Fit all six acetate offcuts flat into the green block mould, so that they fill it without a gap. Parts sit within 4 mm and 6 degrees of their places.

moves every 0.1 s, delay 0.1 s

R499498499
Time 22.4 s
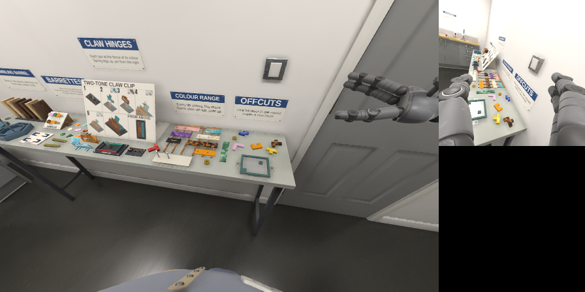C544 R596545353418507556554477581152t500408677i515590678m485590678e677620230

B500504500
B500515500
B500529500
B500542500
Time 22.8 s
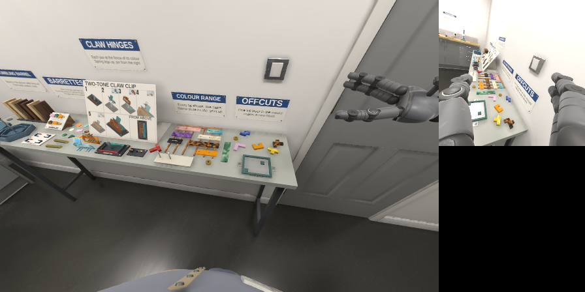C544 R595546353418507556554478581152t500408677i515590678m485590678e677619230

B500552500
B500557500
R500499499 B500558500
B500555500
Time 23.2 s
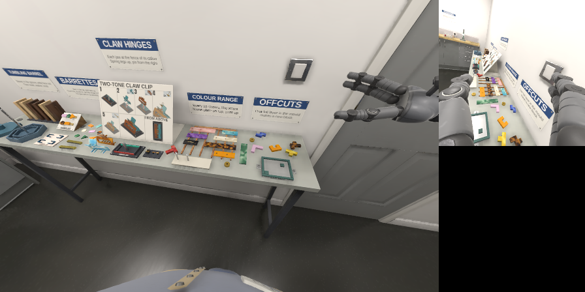C544 R595545353418507556554477581152t500408677i515590678m485590678e680619230

B500548500
B500537500
B500523500
B500510500
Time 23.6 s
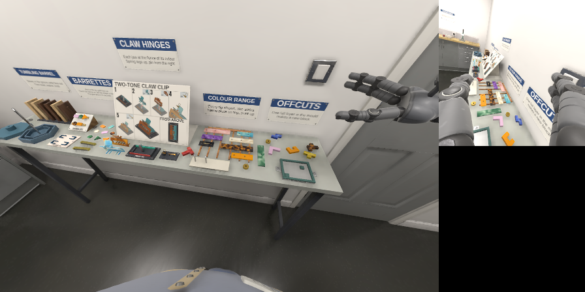C544 R597545353418507556554477581152t500408677i515590678m485590678e678620229

hold
hold
hold
hold
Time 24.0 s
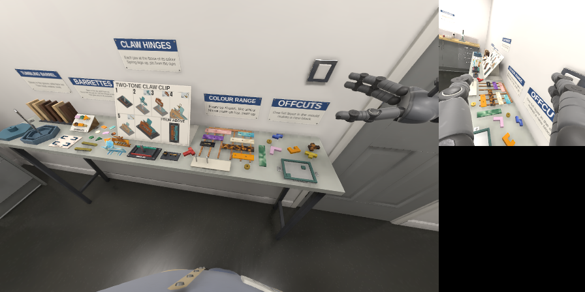C544 R596546353418507556554478581152t500408677i515590678m485590678e676620229

hold
hold
R499499499
hold
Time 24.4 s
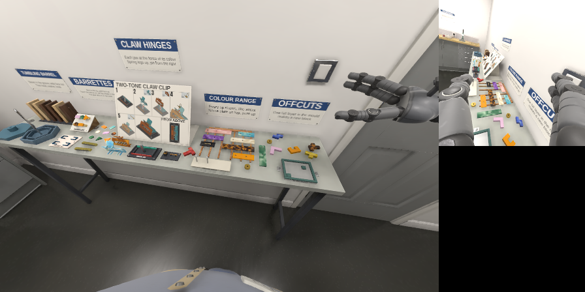C544 R596545353418507556554477581152t500408677i515590678m485590678e677619230

hold
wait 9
R499499500501500499500t500505500i500495500m500495500
R499500501502500497500t500512500i500488500m500488500
R499502502504499493500t500511500i500489500m500489500
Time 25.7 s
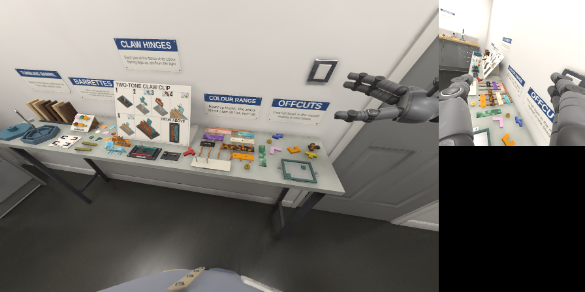C544 R596546353418508556553475581147t500414677i515584679m485584679e677619230

R499503503507499490500t500510499i500490499m500490499
R499505506510498486500t500507499i500490499m500490499
R500508508512497481500t500506500i500489500m500489500
R500509510514496478500t500506500i500488500m500488500
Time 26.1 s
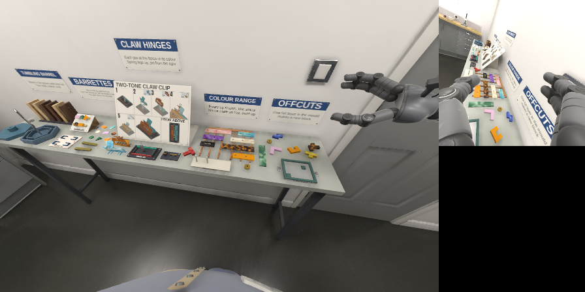C544 R596548356418515556545457578124t500425676i515571678m485571678e680613229

R500510510516495476500t500507500i500488500m500488500
R500511511516493474500t500508500i500488500m500488500
R500511511516492475500t500508500i500488500m500488500
R500509509513492479500t500508500i500488500m500488500
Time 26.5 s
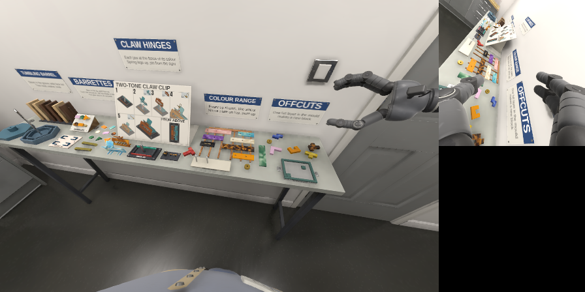C544 R597554361422532554517428567101t500433677i515557678m485557678e688593229

R500508507511493483500t500509500i500488495m500488495e509465498
R500506506510493485500t500509500i500488489m500488489e508464495
R499506505509493485500t500510500i500487483m500487483e506470500
R499506506509493485500t500510499i500489487m500489487
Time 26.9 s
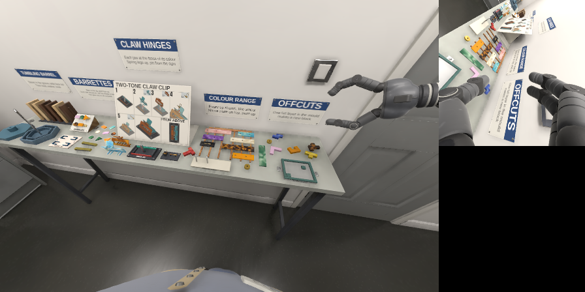C544 R597559364426544551486416552069t500446677i515538667m485538667e693574230

R499507506508492485500t500512492i500491493m500491493
R499508506508491485500t500512486i500497498m500497498
R499509507510489483500t500512484i500497500m500497500
R499511507511487481500t500511489i500498500m500498500
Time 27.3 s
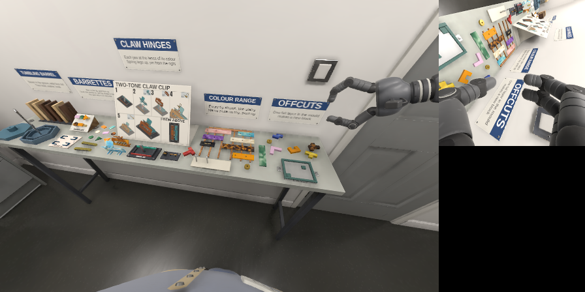C544 R598563367429552548464415539048t500460666i515530660m485530660e693573237

R499512508512485479500t500508496i500499500m500499500
R498514509512483477500t500497505i500498499m500498499
R498515508511482477500t500493504i500499500m500499500
R498515508511480477500t500500498
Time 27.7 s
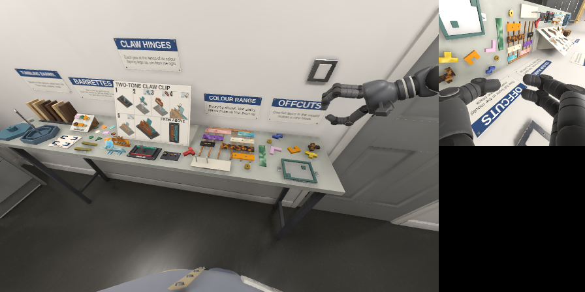C544 R598571371438567541429430507042t500464663i515528660m485528660e690572255

R499513506509481479500t500504496e495488526
R499512505507483482500e499477515
R498511504507483484500t500504499e501473508
R498511504506483485500e501471506
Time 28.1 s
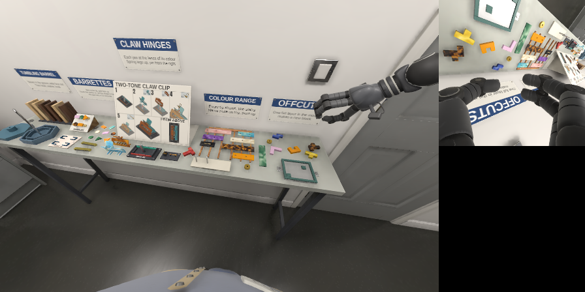C544 R598578374447578534415452477037t500468659i515528660m485528660e689564263

R498511504505483486500e500471507
R498512504505483486500e499472509
R498513504505482486500e498475511
R498513504504481485500e497472513
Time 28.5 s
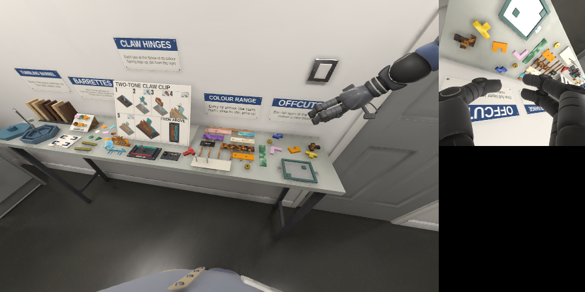C544 R598583376455584528416471454035t500470659i515528660m485528660e688554267

R498514504504480485500e496472513
R498514504504478485500e493470515
R497516503502476485500e491468518
R497518503501474485500e488470522
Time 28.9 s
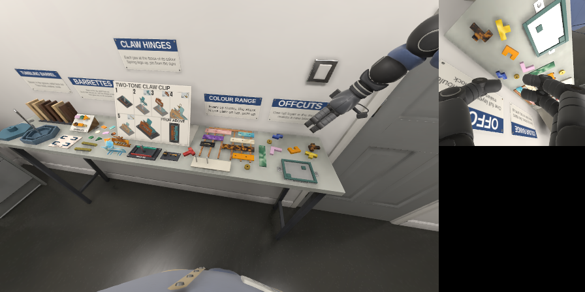C544 R598591378466592521432491427035t500470659i515528660m485528660e686541273

R497519504501473485500e486470523
R497520503501472485500e484467523
R497520502499472485500e481465525
R497519503498472486500e478462526
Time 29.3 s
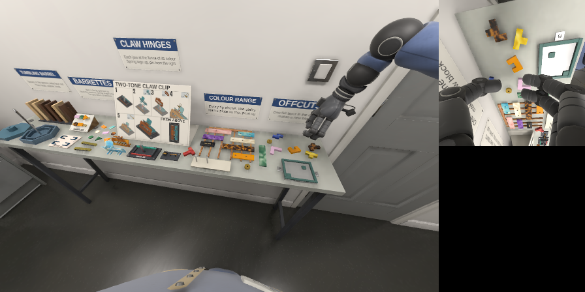C544 R598602379482598508473503404035t500470659i515528660m485528660e677522286

R496518503497474488500e475460525
R497516502497476490500e474461523
R498514501497480492500e476467519
R498510501498484493500e479473516
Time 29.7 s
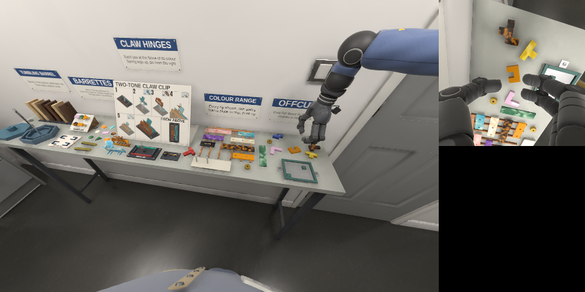C544 R598609380494600500506501400035t500470659i515528660m485528660e669509294

R498506500498489495500e483480512
R498503499499493497500e488485507
R499501499499497499500
R499500499500499500500
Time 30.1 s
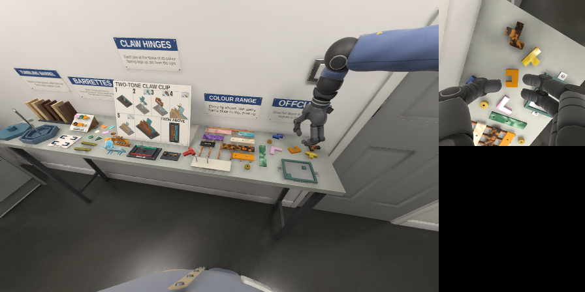C544 R598612380501600497521497402035t500470659i515528660m485528660e661499299

hold
hold
hold
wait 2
R498497499
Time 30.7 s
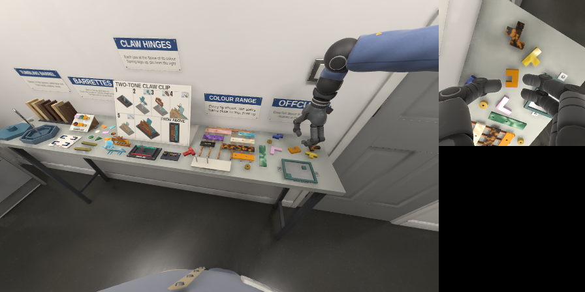C544 R597613380500600497521497402035t500470659i515528660m485528660e661498300

R497496499
hold
hold
R498502498e499501502
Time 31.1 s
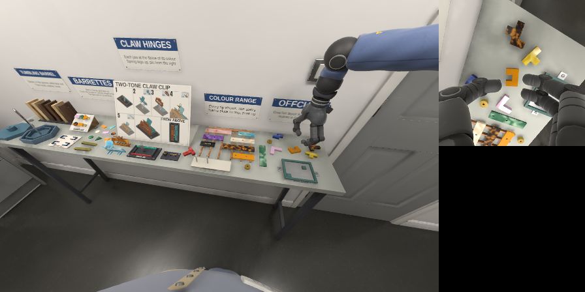C544 R597612380500600498521498402035t500470659i515528660m485528660e661498300

R496505497e498501503
R492510497
R490515495
R489518495500499500500
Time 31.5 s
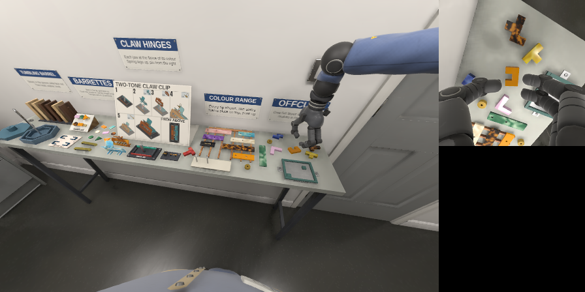C544 R594617379500600497521497402035t500470659i515528660m485528660e660499301

R489519495
R491516496
R494511497
R497505498
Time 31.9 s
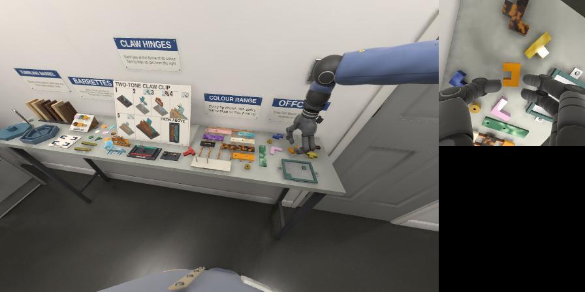C544 R591624378500600497522497403035t500470659i515528660m485528660e660503304

hold
hold
hold
R499500500
R499502500
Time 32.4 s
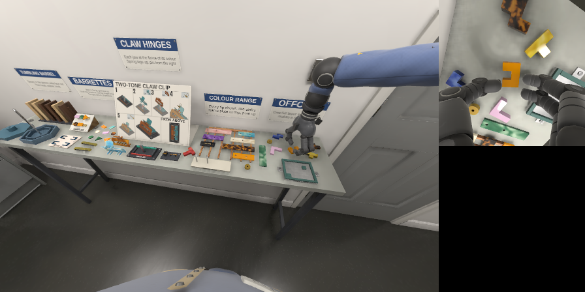C544 R591625378500600497522497403035t500470659i515528660m485528660e660504305

R499505500
R499508499
R499507499
R499504499
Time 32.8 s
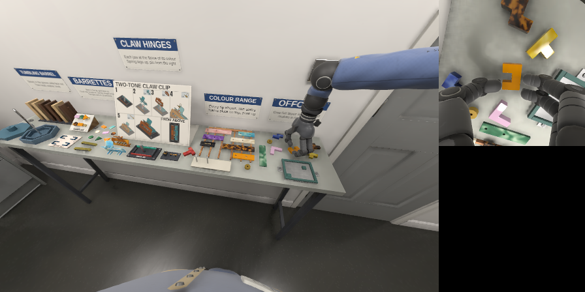C544 R591628378500600497522497403035t500470659i515528660m485528660e660505305

hold
hold
hold
Rt500508500i500495500m500495500
Rt500510500
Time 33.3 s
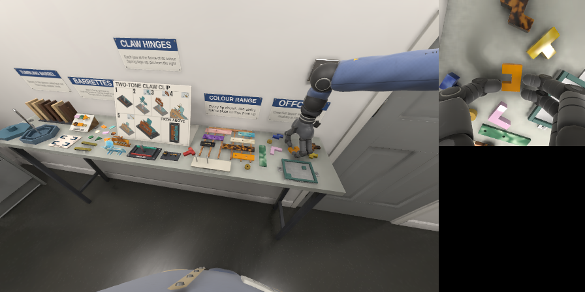C544 R591629378500600497522497403033t500472659i515527660m485527660e660506305

Rt500503500i500495500m500495500
Rt500498499i500499499m500499499
Rt500499498i500498499m500498499
Rt500501498
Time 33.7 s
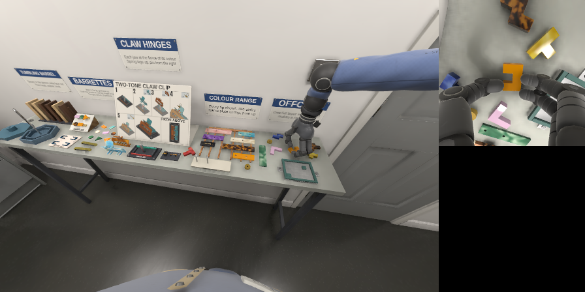C544 R591629378500600497522497403028t500474658i515524660m485524660e660506306

Rt500503499i500498500m500498500
R499497499
R499495499
R499493500i500497499m500497499
R498492499500501500500e498495500
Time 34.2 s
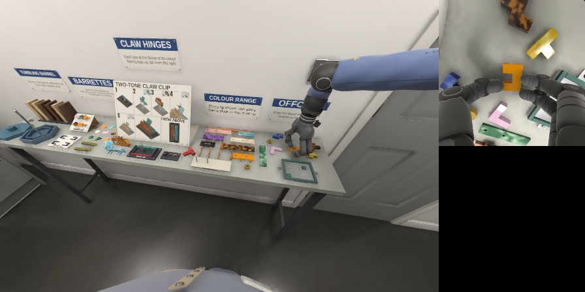C544 R591628378500600497522497403028t500474658i515524660m485524660e660506305

R497490497499504500500t500503499
R496490495500510500500
R495490492500517500500
R494491489500525500500
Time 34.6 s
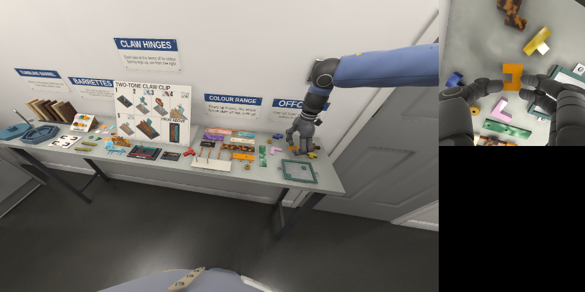C544 R590625376500600497512497401028t500474659i515524660m485524660e660504304

R491492486500533500500
R490493484500537500500e506504494
R489493483500539500500e506503493
R489495483500541500500e506504494
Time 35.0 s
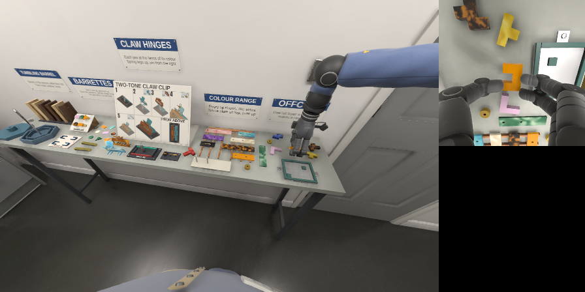C544 R587622371499600497469497405028t500474659i515524660m485524660e662505302

R490496483500541500500
R490497483500541501500
R490499482500540501500e502495493
R489499483499540500500e499488495
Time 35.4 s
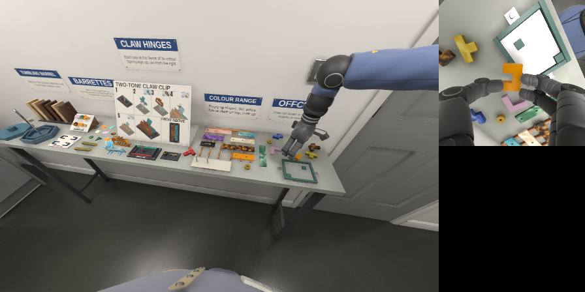C544 R582621363497600499415497448028t500474659i515524660m485524660e665505298

R489499484500539500500e501497496
R491501485500535500500e505505496
R493502487500528501500e505507497
R494503491500520501500
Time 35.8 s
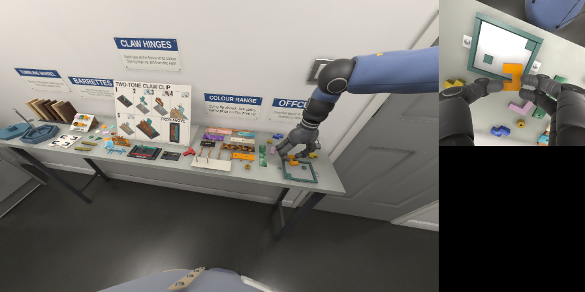C544 R579621357498600500400498495028t500474659i515524660m485524660e665503298

R496503494499512500500
R497502497499506500500
R498500499
hold
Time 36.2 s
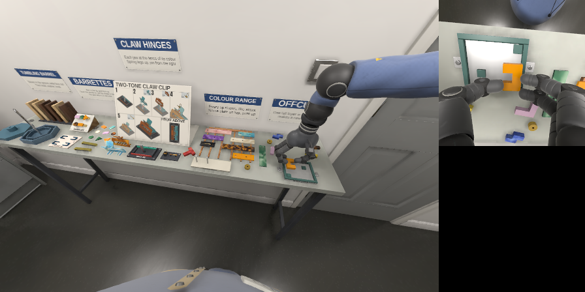C544 R577623355497600500401497517028t500474659i515524660m485524660e665505298

hold
R501499500500501500500
R501499501
R501500501
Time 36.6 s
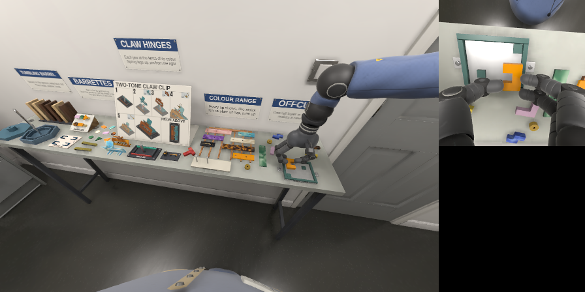C544 R578623355497600499402497518028t500474659i515524660m485524660e666506298

R500501500
R499503499
R498504499
R499504499
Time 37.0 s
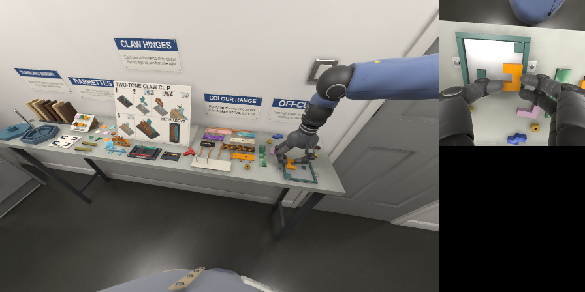C544 R578625355497600499402497518028t500474659i515524660m485524660e666506298

R499503499
R499502499
R499501499
hold
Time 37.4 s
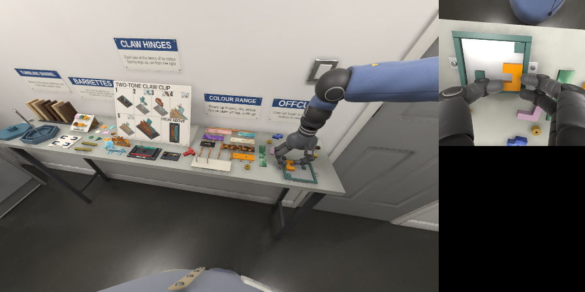C544 R578627355497600499402497518028t500474659i515524660m485524660e666508299

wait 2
Rt500501499i500498499m500499499
Rt500499500i500499500m500499500
Rt500498500i500502500m500502500
Rt500497500i500504500m500504500
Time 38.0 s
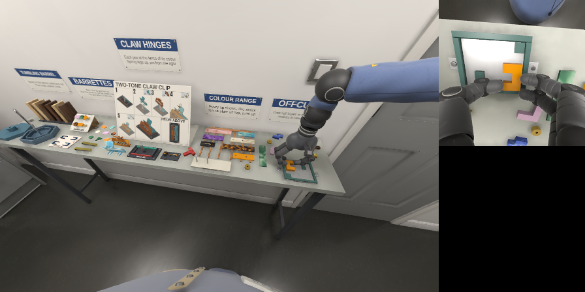C544 R578627355497600499402497518028t500473659i515524660m485524660e666508299

hold
Ri500503500
hold
hold
R498497499
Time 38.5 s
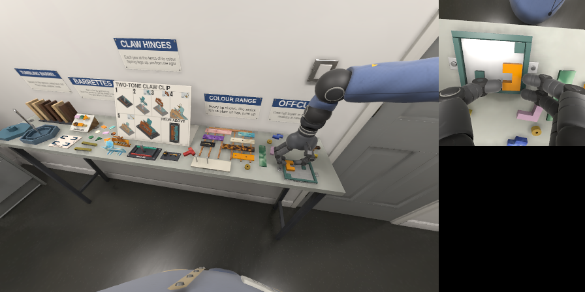C544 R578626355497600499402497518035t500471658i515528660m485528660e666508299

R498493499
R497486500500501500500
R494478500e498488496
R487473500500502499500e493484501
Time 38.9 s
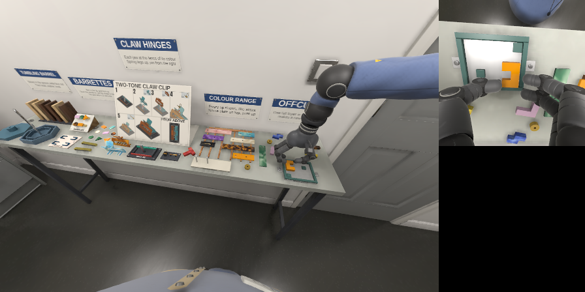C544 R577622355496600500402497519035t500471658i515528660m485528660e666507298

R478472502500504499500e487480507
R468474504500506500500e476468512
R460475506500508500500e470467517
R454476506500509500500e468476522
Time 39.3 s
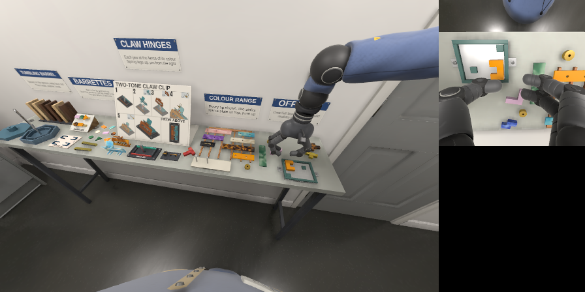C544 R564610357497600500404497527035t500471658i515528660m485528660e654491304

R451478506500509500500e469484524
R450480507500509501500e467487525
R451483506500509501500e467489524
R450485506500509501500e466491524
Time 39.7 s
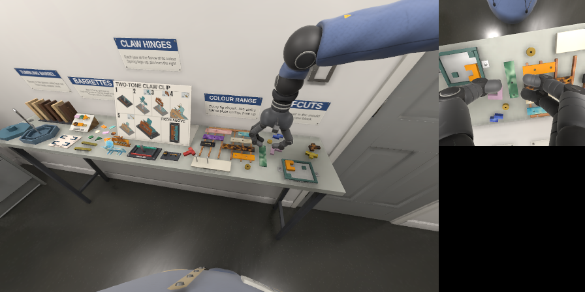C544 R544601360498600500409498540035t500471658i515528660m485528660e639484315

R450487506500509501500e464493524
R450490506500509500500e463495525
R451493507500509500500e463497524
R450496506500509501500e462500524
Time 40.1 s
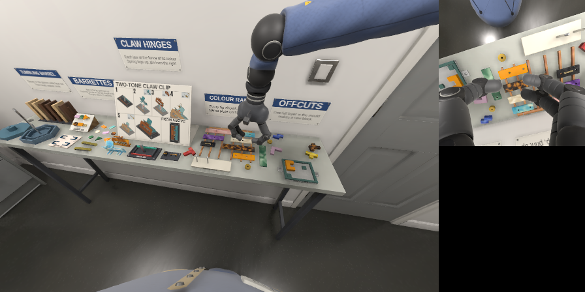C544 R522597364498600500415498553035t500471658i515528660m485528660e621480326

R450499506501509501500e462502523
R451502506501509500500e461504523
R452505506500509500500e460507522
R451507506500510501500e459509521
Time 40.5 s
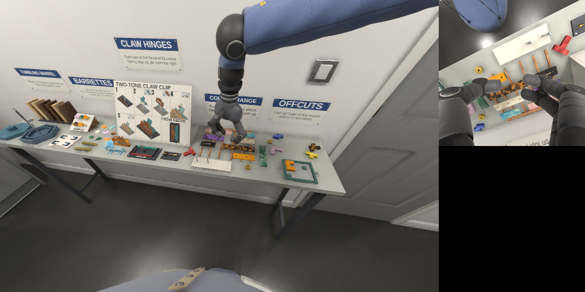C544 R501598367499600500424499564035t500471659i515528660m485528660e602480336

R450510506501509501500e459511521
R451513506501509501500e458513520
R451515506501509501500
R452517506501509500500
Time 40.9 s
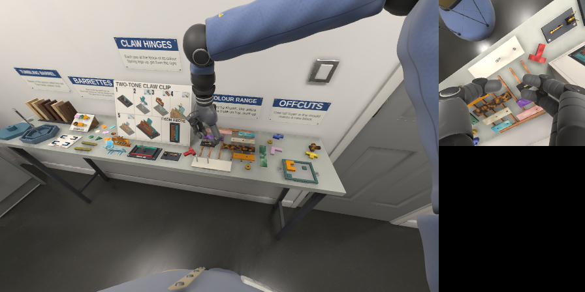C544 R483603370498600501432498574035t500471658i515528660m485528660e587483343

R453519506501509500500
R457521505501508501500e461519514
R465522504501506501500e468517511
R476522502501504501500
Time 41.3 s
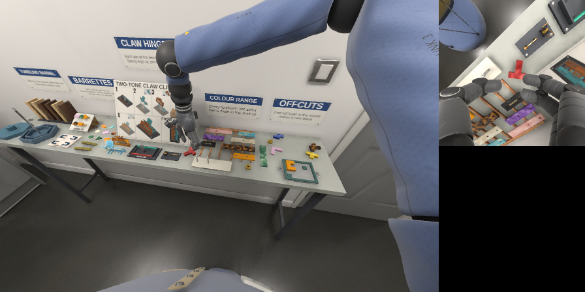C544 R462614373499600501443498582035t500471658i515528660m485528660e564493351

R486524501500503501500
R493519500
R497508500501500500500
hold
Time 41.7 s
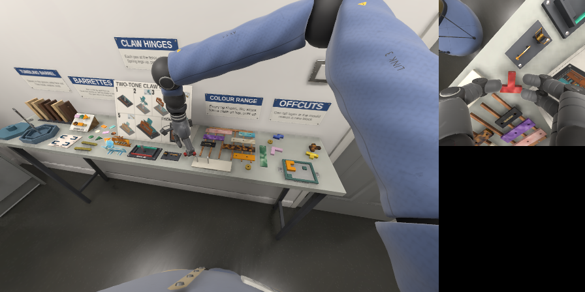C544 R458622373498600501445498584035t500471658i515528660m485528660e560499353

hold
R500499499
hold
hold
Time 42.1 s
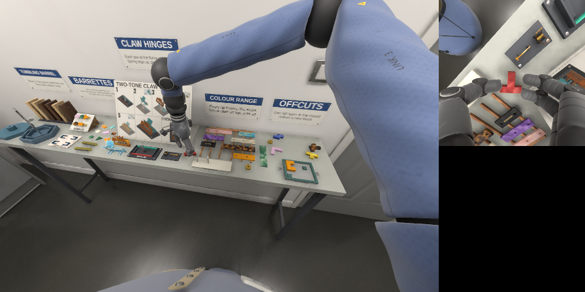C544 R458621373498600502445498584035t500471659i515528660m485528660e560499353

R500500500
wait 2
R500499499
hold
Rt500506500i500496500m500496500
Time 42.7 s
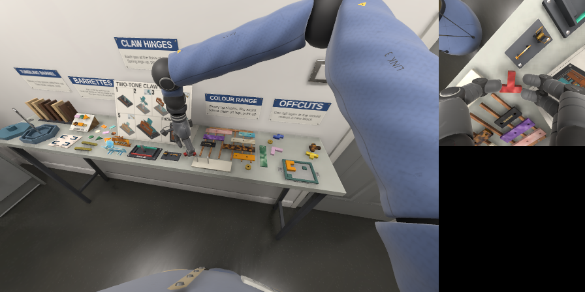C544 R458622373498600502445498584035t500471658i515528660m485528660e560499354

R499501499i500495500m500495500
R499503499t500505500i500495500m500495500
R499506499t500503500i500495500m500495500
R499510499i500496500m500496500
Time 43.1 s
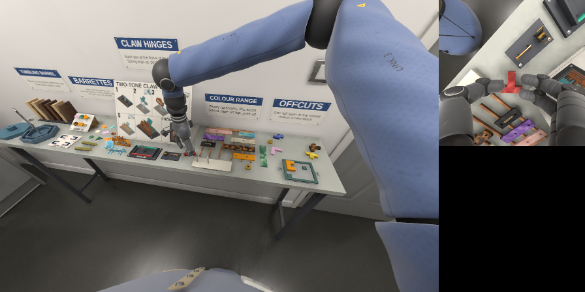C544 R458622373498600502445498584025t500476658i515524660m485524660e560499354

R499512499t500502500i500497500
R499511500t500499499i500498499e497506502
R499507500t500501499i500497499m500497499
R499503499t500500499i500499500m500499500
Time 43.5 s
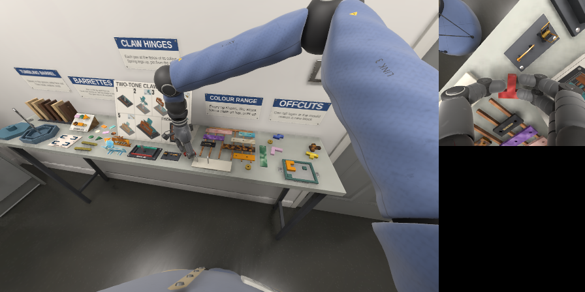C544 R458628373498600501445498584020t500478658i515520660m485520660e559502355

Rt500502500i500498500m500499500
R499501499t500501501i500501501m500502502
Ri500501500
hold
Rt500504500i500496500m500498502
R499501498t500505500i500495500m500497502
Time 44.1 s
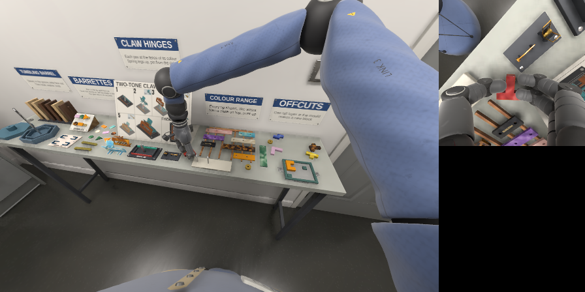C544 R458628374499600502445497584017t500479659i515519660m485518658e559502355

R499502497501500500500t500505500i500495500
Rt500499500i500495500m500497502
Rt500499500i500499500m500500501
R499499499t500501499i500499499m500499499
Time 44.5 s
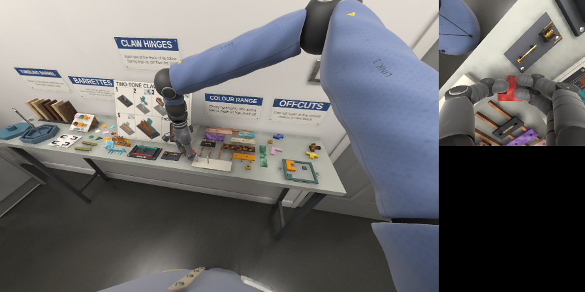C544 R458629373498600503445497584010t500482659i515515660m485515660e559502355

R500498499t500504498i500499499
R500495499m500499499
R499493499t500503499m500498499
R499491499t500502499
